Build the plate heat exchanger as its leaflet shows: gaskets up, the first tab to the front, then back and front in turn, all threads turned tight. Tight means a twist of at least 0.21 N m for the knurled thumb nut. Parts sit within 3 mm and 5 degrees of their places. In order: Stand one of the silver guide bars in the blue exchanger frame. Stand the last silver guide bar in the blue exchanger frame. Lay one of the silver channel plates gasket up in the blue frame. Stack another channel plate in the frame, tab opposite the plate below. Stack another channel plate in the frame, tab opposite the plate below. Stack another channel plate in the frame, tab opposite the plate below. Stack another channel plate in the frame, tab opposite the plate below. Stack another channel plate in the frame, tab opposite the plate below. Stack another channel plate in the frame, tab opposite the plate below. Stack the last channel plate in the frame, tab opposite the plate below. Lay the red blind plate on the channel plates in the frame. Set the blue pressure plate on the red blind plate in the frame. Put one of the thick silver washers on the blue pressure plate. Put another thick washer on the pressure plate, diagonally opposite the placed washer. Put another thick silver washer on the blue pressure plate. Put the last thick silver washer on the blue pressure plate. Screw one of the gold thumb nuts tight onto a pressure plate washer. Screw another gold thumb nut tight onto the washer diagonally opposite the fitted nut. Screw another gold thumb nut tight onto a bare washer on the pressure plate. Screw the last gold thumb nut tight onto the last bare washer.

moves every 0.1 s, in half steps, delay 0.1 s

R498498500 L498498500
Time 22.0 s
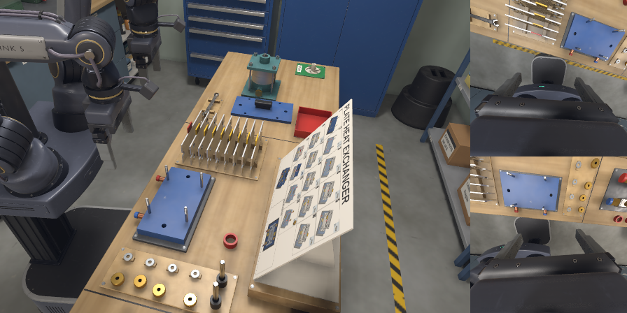C542 R447619384500600500495500400110e370552370 L451617453500600500495500400110e397551509

B503503497
B511512488
B522523477
L503502508 B532533468
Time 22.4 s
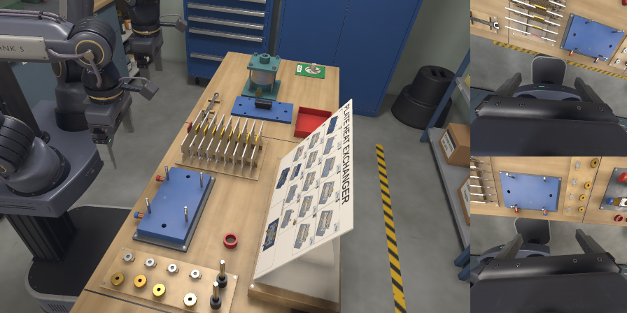C542 R449619385500600500492500400110e372552374 L455616454500600501492501400110e404551512

B538539462
R503500504 B540540461
B538537463
B531531468
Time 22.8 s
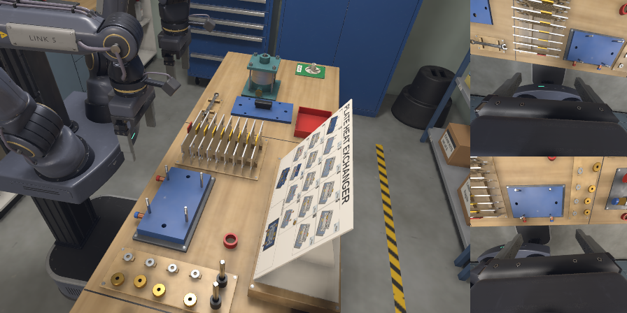C542 R460619392500600500481500402110e381552388 L474617459500600500481500402110e428551522

B522523476
B511512488
hold
hold
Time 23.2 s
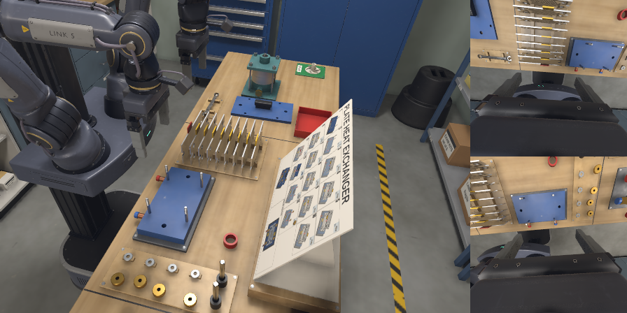C542 R463619393500600500476500403110e384552393 L480617460500600500476500403110e437551525

hold
hold
hold
hold
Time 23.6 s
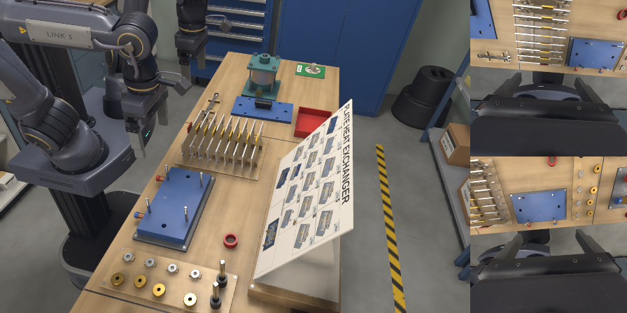C542 R463619393500600500476500403110e384552393 L480617459500600501476501403110e437551525

hold
R506506492500500500460 L506504500500508500460
R518516478500500500460 L516512499500516500460
R536530458500500500460 L532524497500530500460
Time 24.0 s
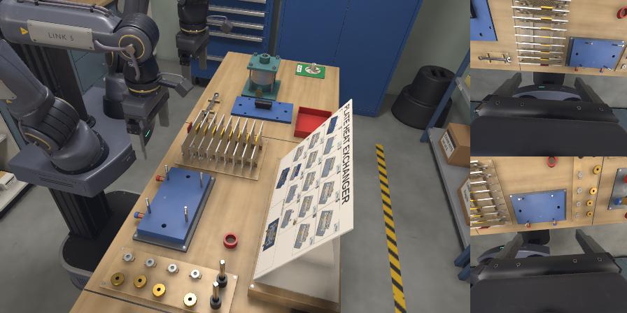C542 R465620390500600500476500403103e387553392 L481618459500600501471500404110e439551524

R550540444500500500460 L544532493500544500500
R561548430500500500460 L556538492500552500460
R566554426499500498460 L560542493499556498460
R567556422499500498470 L560544493499560498460
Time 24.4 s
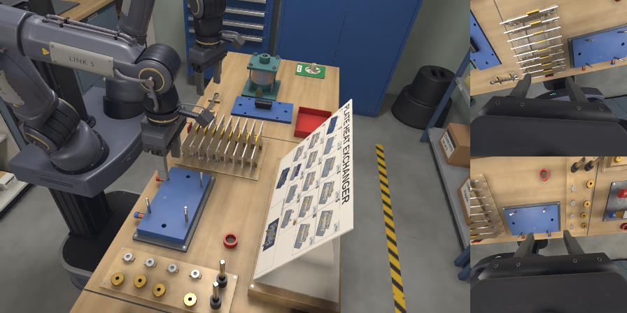C542 R477631376500600501476501403045e401556386 L493626457500600501439500421067e447554519

R567554422 L558544493499560498460
R567554424 L558544491498558501463
R567556422 L560544493500558500500
R567558424 L562544492500558500500
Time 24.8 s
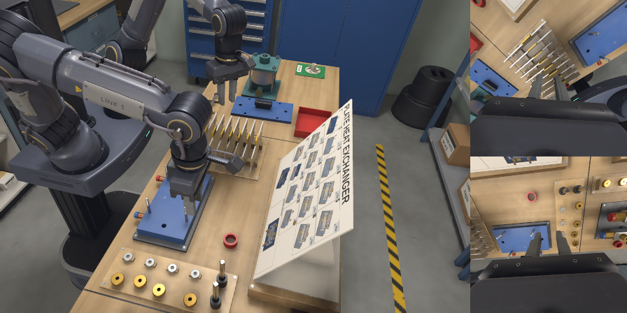C542 R489641361500600501476501403030e414562381 L504634455500600500414500450017e455558515

R563560429 L560542493499558498500
R552560443 L560544493498558499500
R538556458 L558544493499558498500
R520544477498500499500 L555548494499556498500
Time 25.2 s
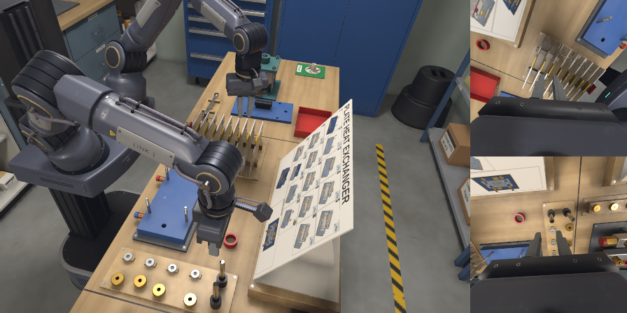C542 R501654347500600501476501403030e429575374 L518644452500600500400500490016e466566511

R506528492 L546552495500548500500
R500512500 L535552498500534500500
R499504502 L518544499499520498500
L506530500499510498500
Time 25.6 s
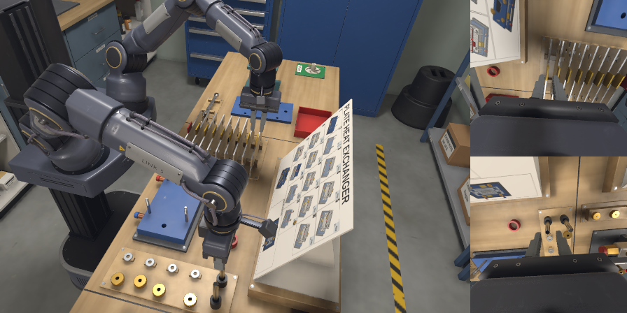C542 R503660344500600500476500403030e433579372 L527655451500600501402500521016e475576507

L501516502
L498506501
hold
hold
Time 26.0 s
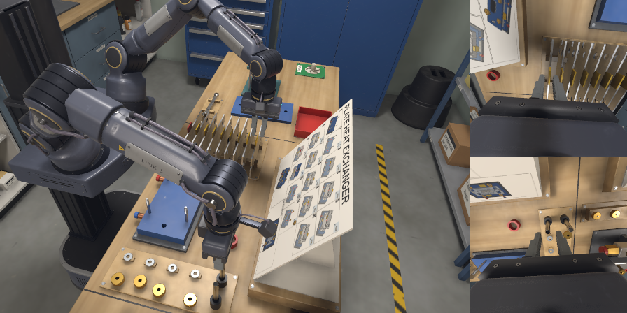C542 R503660344500600500476500403030e433579372 L527659451500600500403500524016e477578507

hold
L499498502
hold
R497496505 L497496505
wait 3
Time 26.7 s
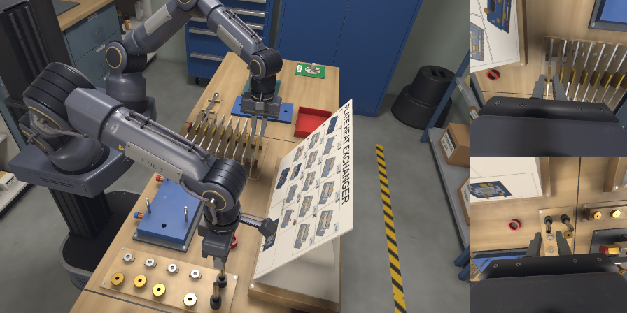C542 R503660345500600500476500403030e432579372 L527658451500600500403500524016e476577507

R501506502
R502516501
R501530502
R499538502
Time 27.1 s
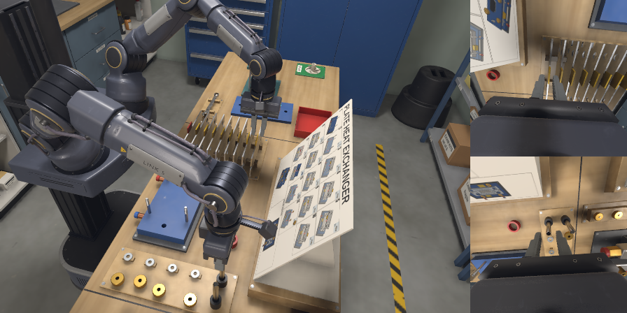C542 R504663345500600500476500403030e433580372 L527658451500600500403500524016e476577507

R498538501
R498536501
R498526501
R499514502
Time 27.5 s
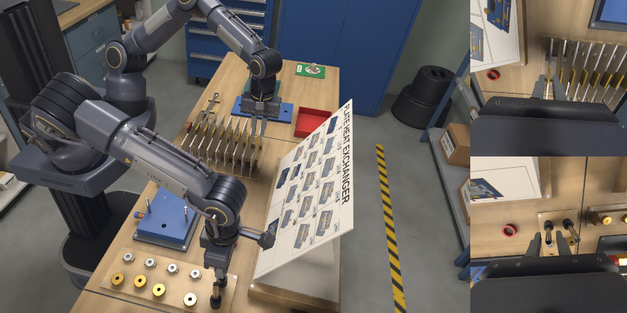C542 R504671344500600500476500403030e435582370 L527658451500600500403500524016e476577507

hold
R499500502500498500470
hold
R499498502500500500500
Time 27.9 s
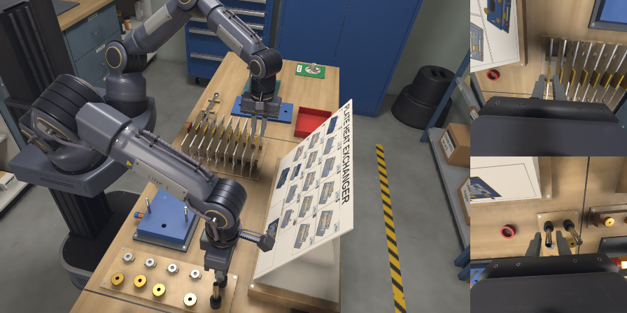C542 R504672345500600500477500403030e435583370 L527658451500600500403500524016e476577507

hold
hold
hold
R498498501
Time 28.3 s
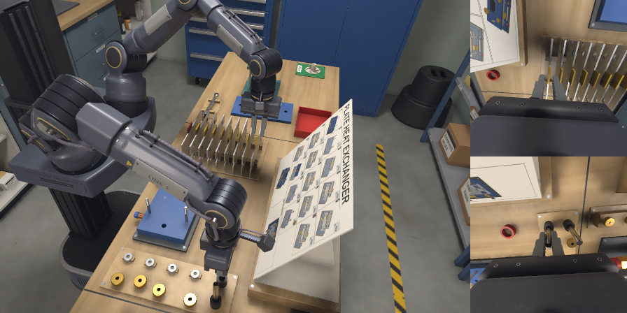C542 R504672345500600500477500403011e436583370 L527658451500600500403500524016e476577507

hold
R498494501
R499476502
R497448503
R496418507
R494398514
